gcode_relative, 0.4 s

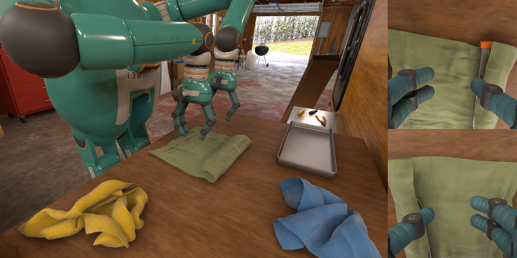R 384 -67 895, -2 0 -100, -100 -1 2, 39, tips 0 -29 146, 12 28 147, -12 28 147. L 385 102 896, 0 -1 -100, 100 1 0, 40, tips 0 29 145, 12 -28 147, -12 -28 146. Base. Camera 655 -511 1138, -47 78 -41, 85 53 3

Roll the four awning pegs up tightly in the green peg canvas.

T1 G91 G1 X23.9 Y-0.5 Z1.3
T2 G91 G1 X24.3 Y0.5 Z1.0 A0.0 B-0.2 C-0.1 S39.5
